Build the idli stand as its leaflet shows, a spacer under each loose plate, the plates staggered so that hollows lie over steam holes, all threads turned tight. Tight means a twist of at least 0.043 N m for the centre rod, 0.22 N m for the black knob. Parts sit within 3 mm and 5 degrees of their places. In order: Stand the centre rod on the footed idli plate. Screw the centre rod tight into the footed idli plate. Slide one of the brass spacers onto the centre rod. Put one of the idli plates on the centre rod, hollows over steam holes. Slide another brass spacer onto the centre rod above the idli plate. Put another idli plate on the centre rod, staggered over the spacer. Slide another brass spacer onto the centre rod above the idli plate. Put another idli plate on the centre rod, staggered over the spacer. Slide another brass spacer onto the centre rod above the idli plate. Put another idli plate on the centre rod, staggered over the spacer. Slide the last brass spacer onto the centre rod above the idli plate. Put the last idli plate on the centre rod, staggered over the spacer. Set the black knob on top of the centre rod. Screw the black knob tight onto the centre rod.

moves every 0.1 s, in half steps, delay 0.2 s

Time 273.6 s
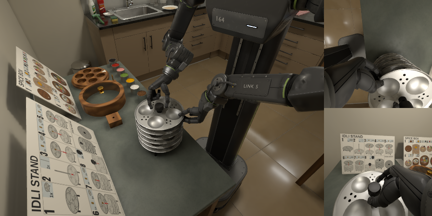C541 R494610378505581441400501494028t513511604i513566606m506537558r492534551l482534545e512593479 L516618372412537530463407506000t513468603i520458603m505457604r492468549l482465543e583541313

R497494495522406498500r500500502
R496496493531380500500l501500501
R493494492533362504500r500500502
R493492492533356508500
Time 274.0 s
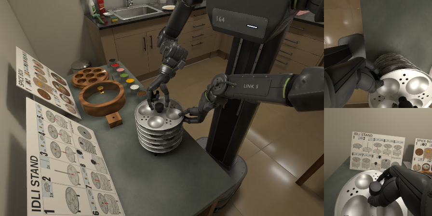C541 R495610378518584450405503469027t513512605i513566606m506537562r492534553l482533549e503589482 L516618372412537530463407506000t513468603i520458603m505457604r492468549l482465543e583541313

R495490491532354514500
R499490491527354519500r500500501
R504490491522354524500
R509490492518352529500e448448394
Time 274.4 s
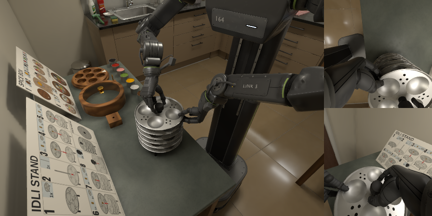C541 R495611377538592491451512413027t513512605i513566606m506537562r492534555l482533550e480573477 L516618372412537530463407506000t513468603i520458603m505457604r492468549l482465543e583541313

R512492493512352532500e449430391
R514494496506352534500e447408392
R512494500498354536500e453398402
R510496505493356535500e465408418
